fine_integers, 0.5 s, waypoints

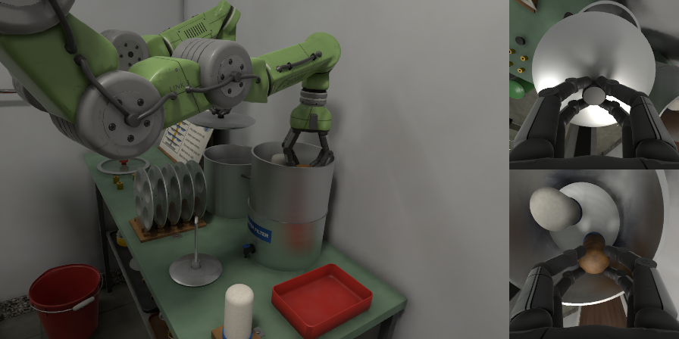R 631 -40 1041, 0 0 -100, 82 -58 0, 23, tips 20 -18 144, 18 21 146, -18 22 146, -18 -23 146. L 578 290 1112, 0 0 -100, 50 -87 0, 6, tips 19 10 145, 18 -12 145, -18 -12 145, -18 13 145. Base. Camera 96 -605 1319, 53 77 -36, 83 -55 6
63106,-4044,104081,-27886,-14445,-26,2287,1953,-1781,14445,1842,2106,14586,-1842,2244,14571,-1842,-2262,14618,57847,29020,111186,30333,8149,-48,574,1925,1013,14512,1842,-1160,14456,-1842,-1248,14492,-1842,1271,14495,0,0,0

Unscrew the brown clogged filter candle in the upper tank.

63036,-4101,104477,-28016,-14195,13,4512,1756,-3008,14671,1842,2963,14669,-1842,2981,14654,-1842,-2992,14641,57790,28986,111310,30332,8150,-36,0,1461,-1312,13195,2442,2340,12156,-1242,2451,12096,-1242,-2428,12000,54,-12,-2
